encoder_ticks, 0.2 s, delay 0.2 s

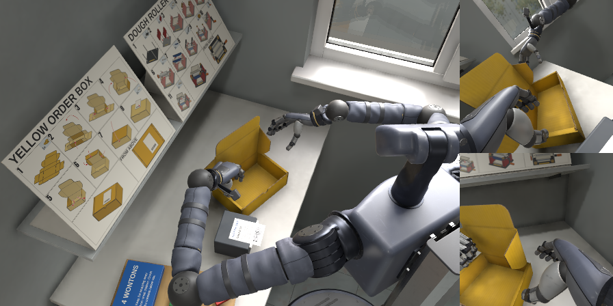R joints 66 44 -74 106 65 -37 64, 556 -22 137, -10 68 -72, 98 21 6, 75, tips 15 2 124, 21 92 125, 4 91 126, -13 92 122, -28 94 108. L joints 43 67 -45 113 101 -54 -31, 475 213 117, 5 -21 -98, -45 87 -21, 50, tips 15 -14 125, 21 -79 125, 4 -79 125, -13 -80 122, -28 -82 109. Torso joints 695. Base. Camera -261 660 1286, 56 -33 -76, -51 -86 0
2795,2551,1210,3253,2788,1631,2780,75,15,2,124,21,92,125,4,91,126,-13,92,122,-28,94,108,2535,2815,1541,3332,3197,1435,1695,50,15,-14,125,21,-79,125,4,-79,125,-13,-80,122,-28,-82,109,695,0,0,2048

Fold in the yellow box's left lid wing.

2831,2567,1180,3225,2971,1646,2451,75,15,2,124,21,92,125,4,91,126,-13,92,122,-28,94,108,2429,2921,1601,3302,3374,1536,1675,50,15,-14,124,21,-78,126,4,-79,125,-13,-80,122,-28,-82,109,695,0,0,2048
